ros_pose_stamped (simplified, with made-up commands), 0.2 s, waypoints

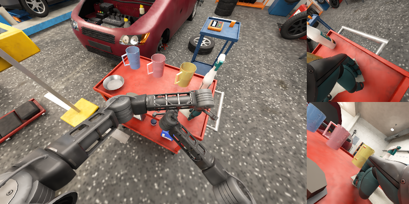R 611 76 863, 52 2 -86, 85 5 52, 0, tips 21 44 80, 19 39 121, 6 44 75, -10 40 67. L 554 -55 871, -32 18 -93, -89 29 36, 22, tips 15 -28 124, 24 -64 125, 6 -65 125, -10 -41 66. Camera 223 31 1445, 48 24 -84, 45 -89 0
right_pose: {position: {x: 0.6105, y: 0.0756, z: 0.8629}, orientation: {x: 0.663, y: 0.698, z: 0.192, w: 0.189}}
right_gripper: {position: 0.0000}
right_thumb: {thumb_x: 0.0210, thumb_y: 0.0444, thumb_z: 0.0803}
right_index: {index_x: 0.0188, index_y: 0.0393, index_z: 0.1208}
right_middle: {middle_x: 0.0058, middle_y: 0.0436, middle_z: 0.0746}
right_ring: {ring_x: -0.0102, ring_y: 0.0400, ring_z: 0.0666}
left_pose: {position: {x: 0.5539, y: -0.0554, z: 0.8710}, orientation: {x: 0.571, y: -0.799, z: -0.171, w: 0.079}}
left_gripper: {position: 0.0220}
left_thumb: {thumb_x: 0.0152, thumb_y: -0.0277, thumb_z: 0.1242}
left_index: {index_x: 0.0236, index_y: -0.0645, index_z: 0.1246}
left_middle: {middle_x: 0.0061, middle_y: -0.0648, middle_z: 0.1250}
left_ring: {ring_x: -0.0101, ring_y: -0.0406, ring_z: 0.0656}

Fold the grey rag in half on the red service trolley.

right_pose: {position: {x: 0.6122, y: 0.0832, z: 0.8599}, orientation: {x: 0.663, y: 0.699, z: 0.191, w: 0.188}}
right_thumb: {thumb_x: 0.0218, thumb_y: 0.0440, thumb_z: 0.0803}
right_index: {index_x: 0.0185, index_y: 0.0378, index_z: 0.1200}
right_middle: {middle_x: 0.0058, middle_y: 0.0436, middle_z: 0.0745}
right_ring: {ring_x: -0.0103, ring_y: 0.0400, ring_z: 0.0665}
left_pose: {position: {x: 0.5517, y: -0.0542, z: 0.8671}, orientation: {x: 0.571, y: -0.798, z: -0.174, w: 0.081}}
left_gripper: {position: 0.0260}
left_thumb: {thumb_x: 0.0149, thumb_y: -0.0278, thumb_z: 0.1242}
left_index: {index_x: 0.0246, index_y: -0.0705, index_z: 0.1266}
left_middle: {middle_x: 0.0062, middle_y: -0.0677, middle_z: 0.1260}
left_ring: {ring_x: -0.0101, ring_y: -0.0406, ring_z: 0.0651}
